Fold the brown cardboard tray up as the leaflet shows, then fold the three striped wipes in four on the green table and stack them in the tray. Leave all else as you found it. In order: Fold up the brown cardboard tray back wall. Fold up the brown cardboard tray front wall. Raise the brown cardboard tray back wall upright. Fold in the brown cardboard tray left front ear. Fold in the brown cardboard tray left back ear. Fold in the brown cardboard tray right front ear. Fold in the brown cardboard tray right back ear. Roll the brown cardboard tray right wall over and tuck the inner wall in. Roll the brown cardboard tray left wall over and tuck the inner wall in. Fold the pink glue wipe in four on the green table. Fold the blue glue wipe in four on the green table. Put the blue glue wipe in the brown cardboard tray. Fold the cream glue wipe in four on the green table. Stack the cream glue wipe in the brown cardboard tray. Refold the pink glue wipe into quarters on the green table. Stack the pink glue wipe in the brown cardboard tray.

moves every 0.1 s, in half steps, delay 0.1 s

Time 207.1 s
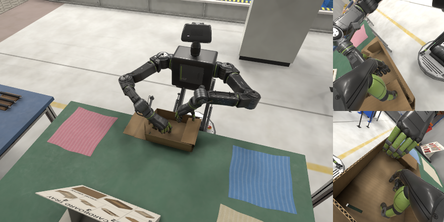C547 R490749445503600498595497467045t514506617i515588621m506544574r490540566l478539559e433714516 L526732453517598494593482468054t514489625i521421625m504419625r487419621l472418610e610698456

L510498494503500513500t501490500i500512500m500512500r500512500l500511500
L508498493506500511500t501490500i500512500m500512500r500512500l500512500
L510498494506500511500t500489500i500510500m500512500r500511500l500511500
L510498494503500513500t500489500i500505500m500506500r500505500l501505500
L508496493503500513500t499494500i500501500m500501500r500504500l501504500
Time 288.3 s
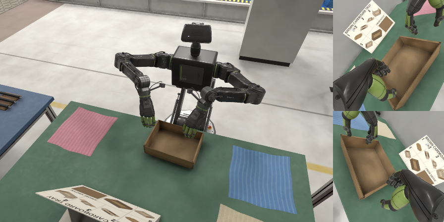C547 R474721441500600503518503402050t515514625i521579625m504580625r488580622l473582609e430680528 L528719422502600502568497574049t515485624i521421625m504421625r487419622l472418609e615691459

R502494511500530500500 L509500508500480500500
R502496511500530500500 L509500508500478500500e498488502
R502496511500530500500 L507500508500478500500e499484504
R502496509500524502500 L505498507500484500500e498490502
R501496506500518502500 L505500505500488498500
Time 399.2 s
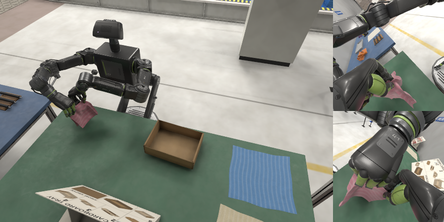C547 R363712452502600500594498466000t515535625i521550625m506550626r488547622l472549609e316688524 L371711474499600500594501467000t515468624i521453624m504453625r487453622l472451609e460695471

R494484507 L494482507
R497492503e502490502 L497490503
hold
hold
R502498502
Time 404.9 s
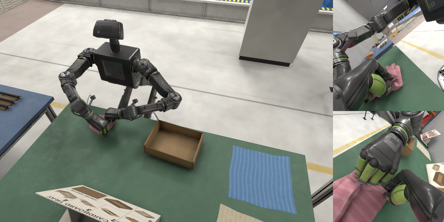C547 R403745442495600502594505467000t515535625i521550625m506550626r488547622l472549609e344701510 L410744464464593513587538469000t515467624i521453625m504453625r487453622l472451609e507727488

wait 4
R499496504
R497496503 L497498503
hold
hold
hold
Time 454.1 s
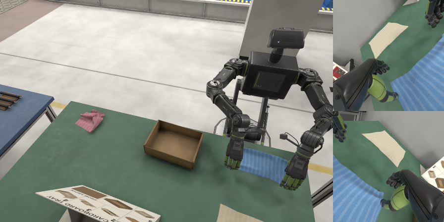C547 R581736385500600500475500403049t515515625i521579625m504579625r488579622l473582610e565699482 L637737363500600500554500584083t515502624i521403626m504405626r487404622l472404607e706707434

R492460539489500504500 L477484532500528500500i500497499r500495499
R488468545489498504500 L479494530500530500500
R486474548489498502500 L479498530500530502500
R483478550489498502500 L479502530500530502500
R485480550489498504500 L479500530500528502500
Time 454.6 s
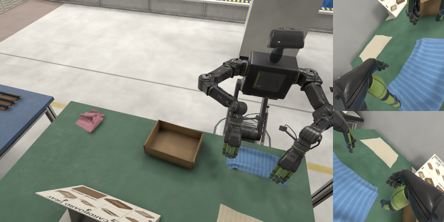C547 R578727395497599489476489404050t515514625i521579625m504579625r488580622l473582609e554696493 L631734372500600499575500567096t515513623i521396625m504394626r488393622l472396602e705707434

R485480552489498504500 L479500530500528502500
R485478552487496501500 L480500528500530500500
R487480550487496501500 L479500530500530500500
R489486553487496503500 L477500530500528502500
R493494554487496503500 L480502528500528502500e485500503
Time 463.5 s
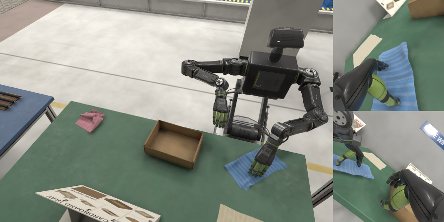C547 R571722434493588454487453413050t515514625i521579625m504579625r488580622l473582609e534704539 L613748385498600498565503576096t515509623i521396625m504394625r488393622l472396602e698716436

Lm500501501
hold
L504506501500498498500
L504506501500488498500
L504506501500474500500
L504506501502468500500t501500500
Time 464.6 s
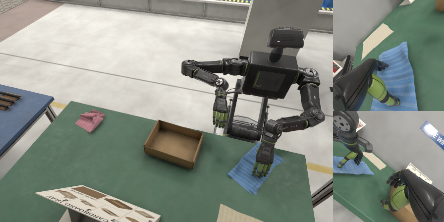C547 R571722434493588454487453413050t515514625i521579625m504579625r488580622l473582609e534704539 L613748385499600498536502593096t515508623i521396625m504393626r488393622l472396602e693714437

L504506501500466500500
L504504501500466498500
L503504503502466498500
L503506503502466500500
L505504507500466500500
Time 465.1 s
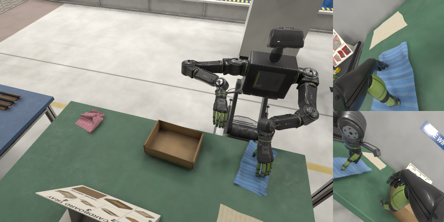C547 R571722434493588454487453413050t515514625i521579625m504579625r488580622l473582609e534704539 L613748385500600498507502600096t516509623i521396625m504393625r488393621l472396602e686713440

L508504512500468498500
L509504514502478498500
L509506516
L508506518
L508504518
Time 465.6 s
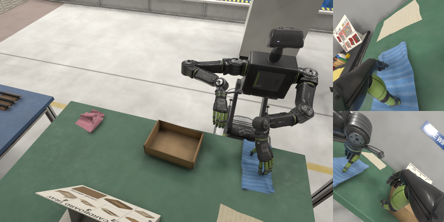C547 R571722434493588454487453413050t515514625i521579625m504579625r488580622l473582609e534704539 L614748388500600498485502599096t516508623i521396625m504393625r488393622l472396602e681713442

L506504511m500503500
Lt499499500
hold
L503504505
hold
Lm500503501
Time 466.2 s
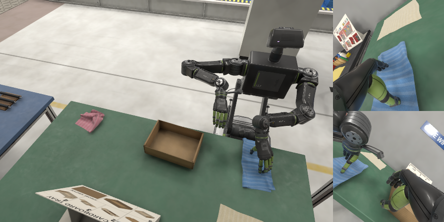C547 R571722434493588454487453413050t515514625i521579625m504579625r488580622l473582609e534704539 L614748390501600498485502599096t517508623i521396625m504394625r488393622l472396602e683713441

hold
Lt498499501
hold
Lm500502501
Lt498500499m500502501
Lt499500499
Lm500502501
L504506501
hold
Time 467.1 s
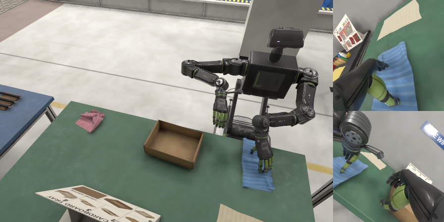C547 R571722434493588454487453413050t515514625i521579625m504579625r488580622l473582609e534704539 L614748390501600498485502599096t515508623i521396625m504394625r488393622l472396602e683713441

hold
hold
Lm500501501
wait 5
Lt501500500
hold
Lt501500501
Lm500501500
Lm500500499
hold
Lm500499500
hold
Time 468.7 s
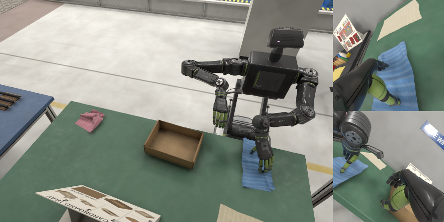C547 R571722434493588454487453413050t515514625i521579625m504579625r488580622l473582609e534704539 L615748390501600498485502599096t516508623i521396625m504394625r488393622l472396602e683713441

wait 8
Lm500500501
hold
hold
hold
Lm500501500
hold
hold
hold
hold
hold
hold
Lt500500499
hold
hold
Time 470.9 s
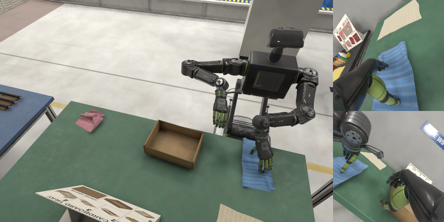C547 R571722434493588454487453413050t515514625i521579625m504579625r488580622l473582609e534704539 L615748390501600498485502599096t516508623i521396625m504393625r488393622l472396602e683713441

Lt500499500
Lt500499501m500502501
hold
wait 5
L503506505
L504504509
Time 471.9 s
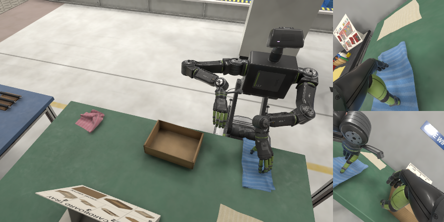C547 R571722434493588454487453413050t515514625i521579625m504579625r488580622l473582609e534704539 L615748390501600498485502599096t516508623i521396625m504393625r488393622l472396602e683713441

L507504514t500500499
L507504516
L508504512
Lt500501500m500503500
hold
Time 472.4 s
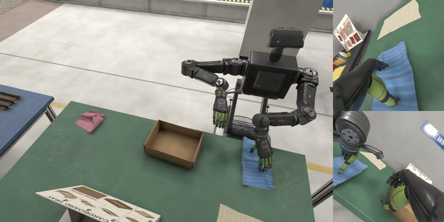C547 R571722434493588454487453413050t515514625i521579625m504579625r488580622l473582609e534704539 L615748392501600498485502599096t516507622i521396625m504392625r488393622l472396602e684714441

L503502503m499503500
Lm499503501
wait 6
Lm500502501
hold
hold
R508498500498498498500 L503494503
R516500499497498495500 L503482503t499500500m500502500e502480498
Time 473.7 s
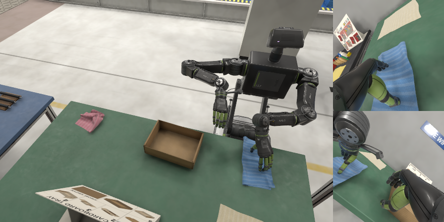C547 R571722434493588454487453413050t515514625i521579625m504579625r488580622l473582609e534704539 L615748393501600498485502599096t516508623i521396625m504394626r488393622l472396602e684714441

R526504502493500492500 L507468504497506503500t499502500e517470489
R536506502488500491500 L513458507492514507500t499504500m500499499
R533504501490500492500 L514468509494512507500m500498499
L509486506497506503500t500502500
R504498501
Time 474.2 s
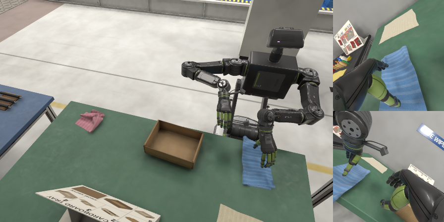C547 R579723434499585447484448416050t515514625i521579625m504579625r488580622l473582609e534705538 L617741394497600494492505600096t515512623i521396625m504394625r488393622l472396602e691710438

hold
hold
R506498501t500501500i500499500m500499500r500499500l500499500 L505496503500502502500t500498501i500501501m500502501r500501500l500501500
R518504500492500498500 L513486507492510507500t500483502i500512501m500513501r500512500l500509505
R535510499485500493500 L522476513488520510500m500513500r500512500l500508504
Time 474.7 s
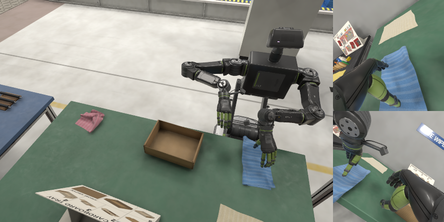C547 R579724434499585447483447417050t515514624i521579625m504579625r488579622l473581609e534705538 L617741394496600494494506600096t515511623i521397625m504395625r488394622l472397603e692710437

R543510499484498490500 L525472518485526511500i500512500m500511500r500512500
R543510499484498490500 L524472520483526513500t500492499i500509499m500511499r500512500l501510504
R541512499484500490500 L526478524481524514500t500490500i500510500m500512500r500512500l500513502
R541512499483500492500 L527486528481520514500t500495500i500510500m500512500r500512500l500512501
R543512501483498494500 L528492533478518516500t500496500i500505500m500505500r500505500l500503500
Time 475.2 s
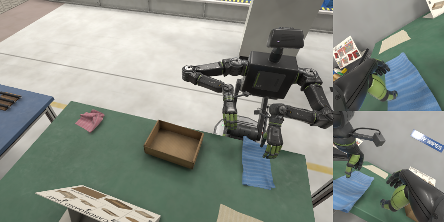C547 R590727433507575435479437425049t515515625i521578625m504579625r488579622l473581609e534711534 L623734399482596480514523596058t515489625i521416625m504416625r488415622l473416610e709713434

R540514503481498494500e504522480 L527496536478516518500t500498500i500504500m500504500r500504500l500501499
R540518506480496496500e505528485 L526498538478516518500
R539522510480494500500 L527498536478516518500t500501500i500501500m500501500l500502500
R538522512479492502500 L527498536478516518500t500493499i500505499m500502499e563524512
R538520512481492502500 L527500536476516517500t500498500i500501500m500501500e560522515
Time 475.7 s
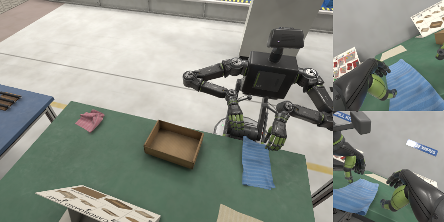C547 R600732434512562422479425437049t515515625i521578625m504578625r488579622l473581609e536719529 L629733408462585464523546586051t515487625i521422625m504421625r488421622l473419609e726721435

R538520512481494502500 L526502538476514517500t500493499i500503500m500502500
R537522510479494502500 L525506538476514517500t500501500i500498500m500499500
R537522510480492500500 L520510539474512517500i500498500m500499500
R534522511480492500500 L520516541474508517500
R528524510479494502500 L518518541472506516500
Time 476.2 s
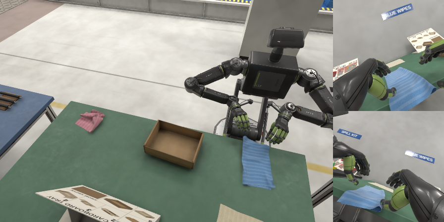C547 R611737436517547413484415451049t515515625i521578625m504578625r488579622l473581609e539730527 L635735418445568451524569568047t515484624i521422625m504422625r488421622l472419609e741729440

R523526509481496504500 L518520541472508516500t500501500e530544531
R517530506480498506500 L518520541472508516500e530540531
R515530505478498506500 L516522538472506516500e526542532
R511530504478500506500e514526493 L512530529470504514500
R511530504480500506500 L508538520468504514500
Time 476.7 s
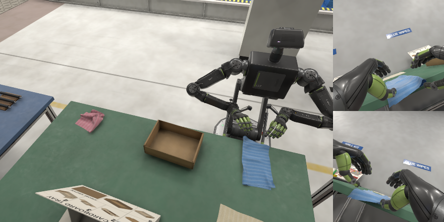C547 R616745438518530406489406468049t515515625i521578625m504578625r488579622l473581609e543740526 L639740428433544440515587546048t515485624i521422625m504421625r488421622l472419609e749742448

R510528502480498508500 L505544513469504512500
R508526502478498508500 L504548511469502512500
R503518497478500506500 L499540504467502511500
R498510489480500506500 L497528497469502512500
R496504489485500505500 L496516491476500509500
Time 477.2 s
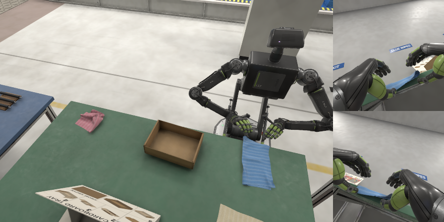C547 R617751437517512402496401487049t515515625i521578625m504578625r488579622l473581609e547747524 L640751430428517433506598518048t515485624i521422625m504421625r488421622l472419609e750752456

R498502491489500504500 L496506491482500506500
L499500496
L500498498
L502498500498500500500
hold
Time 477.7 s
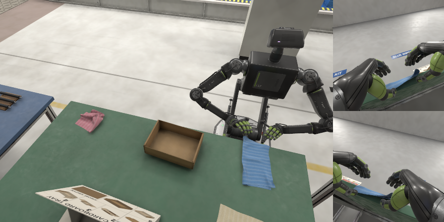C547 R617752436517506402498400494049t515515625i521578625m504578625r488579622l473581609e549748522 L639752428428507431502600508048t515485624i521422625m504421625r488421622l472419609e748754456

hold
hold
hold
R500500500 L500498500
R498500500
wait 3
R500498500 L498500500
R499498496 L497502497
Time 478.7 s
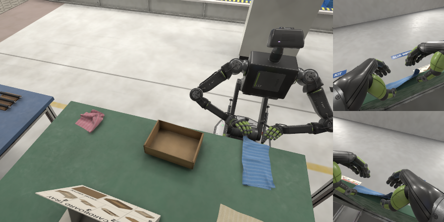C547 R616752435517506402498400494049t515515625i521578625m504578625r488579622l473581609e549748522 L639752428428507431503600507048t515485624i521422625m504421625r488421622l472419609e748754456

R497498493498500502500 L497502493498500502500
R495498493 L498504491e491496492
R496498491 L498504491498500502500
R496498491498500500500 L498502491
R498498491 L498502491
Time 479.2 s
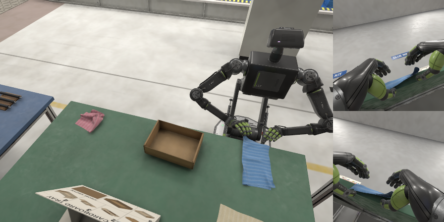C547 R615752433517505402499400495049t515515625i521578625m504578625r488579622l473581609e549748521 L638754426427505431502600505048t515485624i521422625m504421625r488421622l472419609e746754455

R498498491 L498500491
R498498491498500502500 L496500489498500500500
R496498491 L496498489
R496498491 L498498491
R497498493 L498498491498500502500
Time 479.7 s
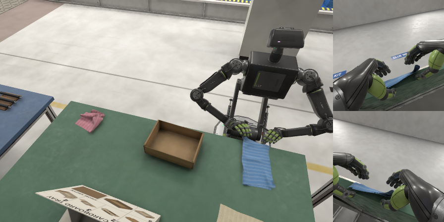C547 R614752430517503401499400496049t515515625i521578625m504578625r488579622l473581609e549748520 L637754423427504431502600504048t515485624i521422625m504421625r488421622l472419609e744754454

R497498493 L498498491
L499498496
R500498498
L500498500
hold
hold
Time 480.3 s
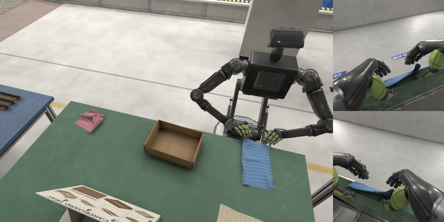C547 R614752429517504401499400496049t515515625i521578625m504578625r488579622l473581609e549748519 L636754421427503431501600503048t515485624i521422625m504421625r488421622l472419609e744753453

hold
hold
R502498502
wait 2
R502496502t500505500i500495500m500495500r500495500l500496500 L502496502t500495500i500505500m500504500r500505500l500504500
L500492502m500505500
R502494502t500505500i500495500m500495500r500495500 L500490502t500495500i500505500r500505500l500504500
Rt500504500i500495500m500495500r500495500l500496500 L499490504t500496500i500505500m500504500r500505500l500504500
R502494502t500504500i500495500m500495500r500495500l500496500 L499490504t500496500i500505500m500504500r500505500l500504500
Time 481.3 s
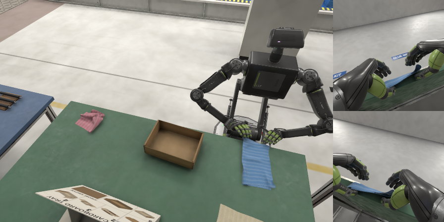C547 R614751429517504401499400496038t515520625i521573625m504573625r488574622l473577609e549747519 L636753422427503431501600503038t515480624i521427625m504426625r488426622l472423609e744753453

R502494502t500504500i500495500m500495500r500495500l500496500 L500490502t500496500i500505500m500504500r500505500l500504500
R502494500t499505500i500495500m500495500r500495500l500496500 L500490502t500496500i500505500m500504500r500505500l500504500
R502494500t499505500i500495500m500495500r500495500l500496500 L500492502t500496500i500505500m500504500r500505500l500505500
R502494502t500505500i500495500m500495500r500495500l500496500 L500492502t500496500i500505500m500504500r500505500l500505500
R500494502t500505500i500495500m500495500r500495500l500495500 L500490502t500496500i500505500m500504500r500505500l500505500
